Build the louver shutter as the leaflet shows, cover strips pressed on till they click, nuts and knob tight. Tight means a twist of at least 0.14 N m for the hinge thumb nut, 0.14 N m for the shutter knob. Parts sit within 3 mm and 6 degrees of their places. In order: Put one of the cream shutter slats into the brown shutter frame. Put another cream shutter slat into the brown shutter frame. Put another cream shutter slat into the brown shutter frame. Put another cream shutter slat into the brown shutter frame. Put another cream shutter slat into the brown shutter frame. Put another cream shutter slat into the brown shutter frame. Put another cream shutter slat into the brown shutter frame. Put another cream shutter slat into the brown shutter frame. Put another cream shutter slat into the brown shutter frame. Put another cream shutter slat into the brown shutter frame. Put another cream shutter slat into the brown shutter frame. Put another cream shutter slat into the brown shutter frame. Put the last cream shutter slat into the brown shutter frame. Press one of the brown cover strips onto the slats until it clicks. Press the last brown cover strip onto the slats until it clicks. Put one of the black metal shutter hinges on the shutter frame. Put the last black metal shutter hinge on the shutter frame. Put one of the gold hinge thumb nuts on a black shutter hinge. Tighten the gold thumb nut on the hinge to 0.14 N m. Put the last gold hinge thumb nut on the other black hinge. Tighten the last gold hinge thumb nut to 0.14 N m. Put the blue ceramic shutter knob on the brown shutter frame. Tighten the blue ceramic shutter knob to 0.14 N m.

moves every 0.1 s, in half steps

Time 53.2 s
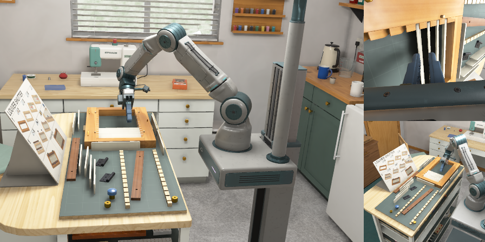C520 R451659688518573435519432429013e494567680

R476456429523450511500
R470484409529438513500
R464502404530434517500
R461504401529432522500
R461504401525432526500
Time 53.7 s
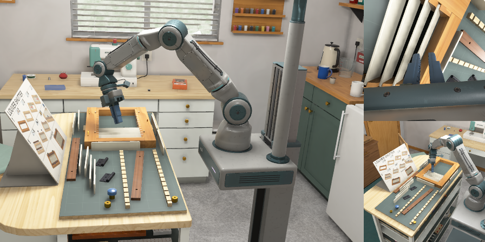C520 R442656664533590471566456439013e496561660

R460502400521432528500e514490420
R458502401517432529500e517492426
R455502398514432532500
R454502397510432534500
R452502396504434534500
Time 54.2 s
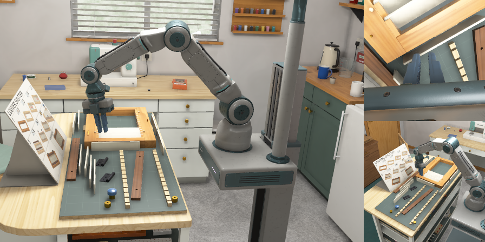C520 R430657638515599499598485487013e499559643

R452506390501442531500
R455514390498452526500
R464520406499470516500
R474520434499486507500
R487512466
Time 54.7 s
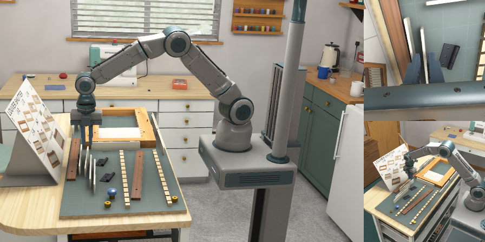C520 R421660616500600501599500517013e498563633

R497504489
hold
hold
R501518501
R506536503
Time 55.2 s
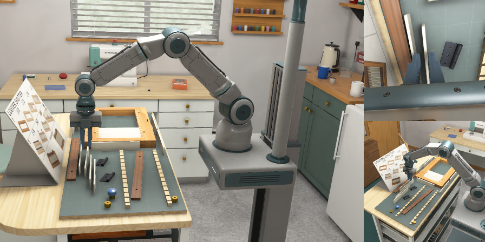C520 R421661615500600500599500517013e498564633

R506546503
R503538500
R500522500
hold
hold
hold
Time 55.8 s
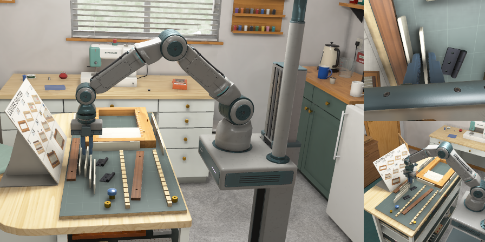C520 R422669615500600500599500517013e496566632

R500498500500500500487
hold
R500500500
hold
R500484500
